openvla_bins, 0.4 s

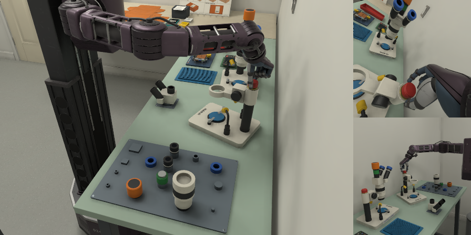R 249 -115 906, -4 81 58, 75 -36 56, 20, tips 4 17 105, 22 61 106, 6 38 58, -8 35 52, -19 34 47. Base. Camera 651, 0 -81 -59

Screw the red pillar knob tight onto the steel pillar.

128 128 128 128 128 128 0 134 139 127 124 118 127 128 128 128 128 128 128 128 128 128 128 128 128
